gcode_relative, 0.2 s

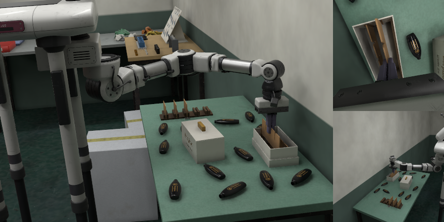R 826 -61 100, -2 0 -100, -100 2 2, 2. Base. Camera 305 -1492 708, 9 94 -33, 99 -12 -6

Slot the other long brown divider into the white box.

G91 G1 X-0.6 Y0.7 Z-19.4 A0.0 B0.0 C0.0 S0.0
